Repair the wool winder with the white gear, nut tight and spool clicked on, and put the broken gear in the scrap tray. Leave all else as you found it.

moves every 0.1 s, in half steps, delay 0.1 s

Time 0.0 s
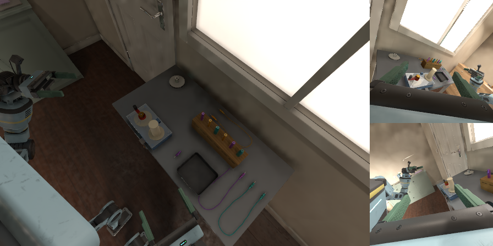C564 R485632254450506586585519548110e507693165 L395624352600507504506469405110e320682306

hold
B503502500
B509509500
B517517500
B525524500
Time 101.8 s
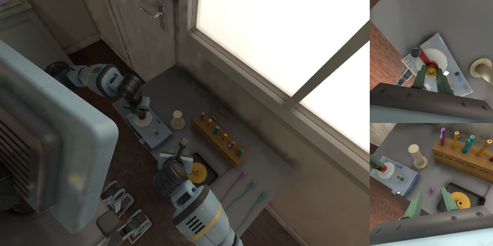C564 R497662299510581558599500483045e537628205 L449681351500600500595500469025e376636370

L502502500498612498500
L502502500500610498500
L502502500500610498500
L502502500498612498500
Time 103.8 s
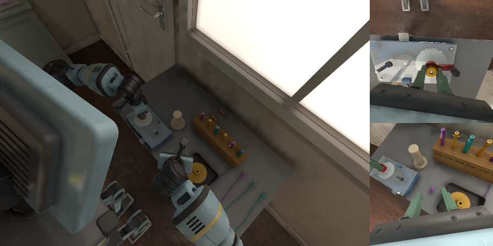C564 R497662299510581558599500483045e537628205 L450681351500600500468500595025e376635370

L500502500498586498500
L500502500500542500500
L500502500500512500500
hold
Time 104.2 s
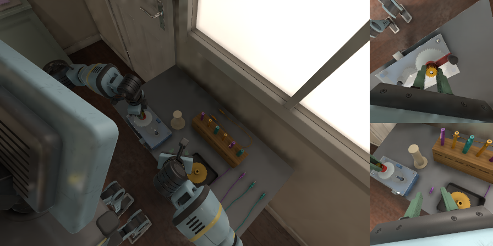C564 R497662299510581558599500483045e537628205 L450681351500600500507500600025e376635370

hold
L500502500500498500511
hold
hold
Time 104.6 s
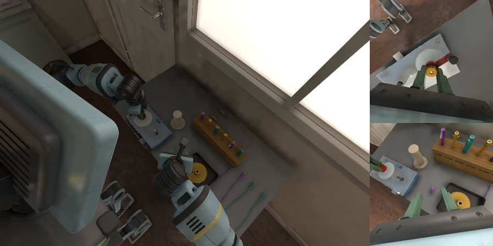C564 R497662299510581558599500483045e537628205 L449681351500600500506500600036e376635370

hold
L500498500500476500500e502494500
L500498500500432500500
L500500500500400500500
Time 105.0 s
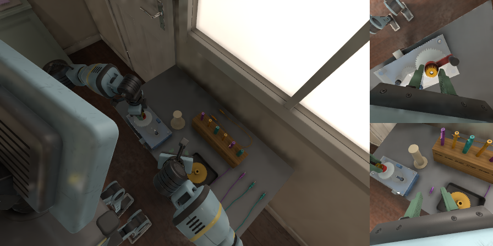C564 R497662299510581558599500483045e537628205 L450681351500600500484500599036e376634370

L500500500500390502500
L500500500500390502500e504494500
L502500500500390500500
L500500500500390500500
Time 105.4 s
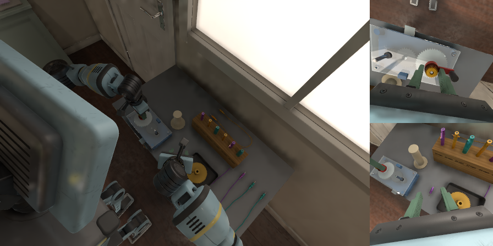C564 R497662299510581558599500483045e537628205 L450681351500600500417500556036e376634370

L500500500500390500500
L500500500500390500500
L500500500500390500500
L500500500500388502500
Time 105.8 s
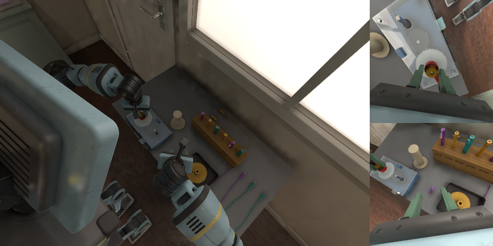C564 R497662299510581558599500483045e537628205 L450681351501600499402500478036e376636370

L500500500500390502500e502496500
L500500500500390502500
L500500500500390500500
L500500500500390500500
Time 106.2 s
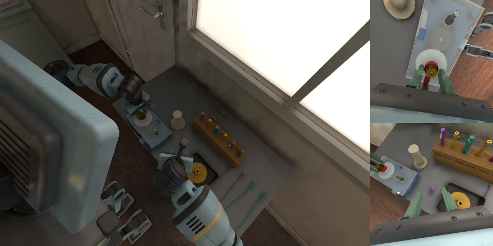C564 R497662299510581558599500483045e537628205 L450681351500600499449499414036e376636370

L500500500502388502500
L500500500500414502500
L500500500500458500500
L500500500500488500500
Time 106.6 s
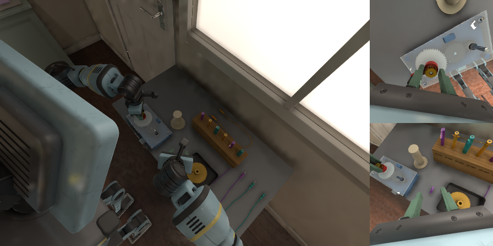C564 R497662299510581558599500483045e537628205 L450681351500600499506499400036e376637370

hold
L500500500500500500464
hold
hold
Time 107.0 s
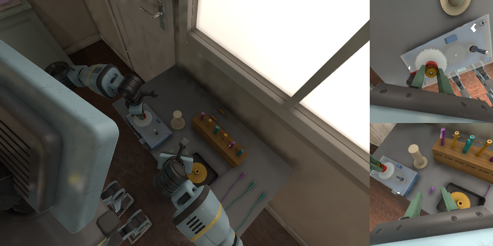C564 R497662299510581558599500483045e537628205 L450681351500600499507499400026e376637370

hold
L500500500500522500500
L500500500500560500500e496492502
L500500500500588498500
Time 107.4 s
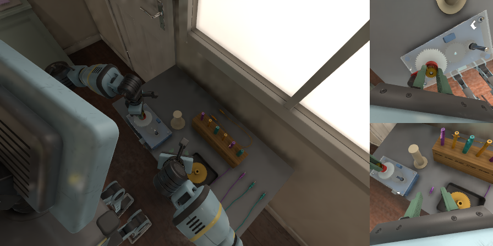C564 R497662299510581558599500483045e537628205 L450681351500600499487499401025e376636370

L500500500500596498500
L500500500500598500500
L500500500500598500500
L500500500500598500500
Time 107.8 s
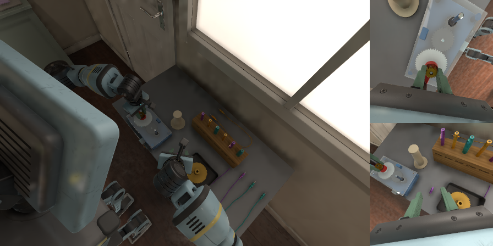C564 R497662299510581558599500483045e537628205 L450681350500600500425500434025e376636370

L500500500500598498500e498494500
L500500502498598498500
L500500502498598500500
L500500502500596500500
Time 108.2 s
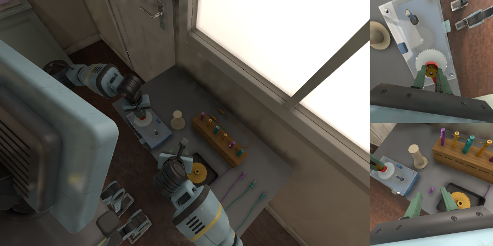C564 R497662299510581558599500483045e537628205 L449681350500600499400500500025e376635370

L502500500500598498500
L502500500500578498500
L502500500500542500500
hold
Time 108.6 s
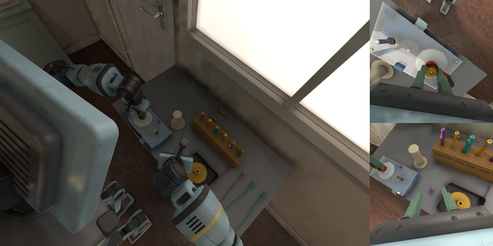C564 R497662299510581558599500483045e537628205 L449681351500600499413500549026e376635370

hold
L500500498500502500516
hold
hold
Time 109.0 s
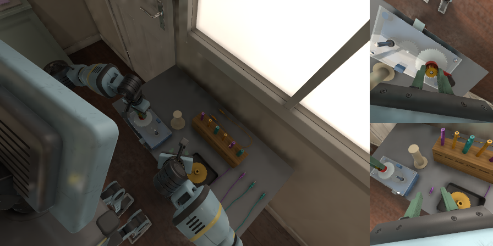C564 R497662299510581558599500483045e537628205 L450681351500600499414500550042e376635370

hold
R500500502
R501502510 L500488502
R499506522500498500505 L500474502502496498505
R497510542502496500500 L495458508504478496500e490474503
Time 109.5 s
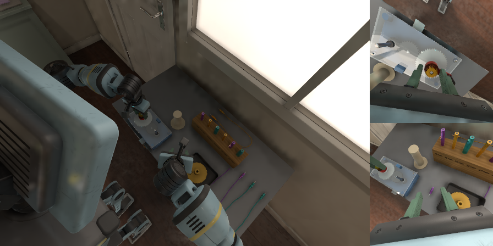C564 R497663300510581558599500484046e537629207 L450679351500600499414500550044e376634370

R496514562504494500507 L489452515506458494506e482470503
R493516579506490500500 L483460521507442489500e472478504
R492518591508488499508e490514561 L482474525507432487506e464488504
R492520595510486499500e484516565 L478482528507428486500
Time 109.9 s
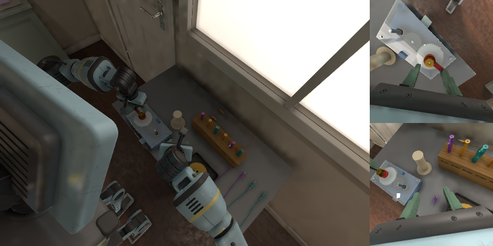C564 R496666315506579561599500489064e535631219 L447671354505600505402504519059e370629371

R494518593510488499504e484518559 L478484528505428484506
R493516583508490499500e483516553 L478488528503428482500
R495514573508492497500 L476490528503428480507
R497508552 L476492528503428480500
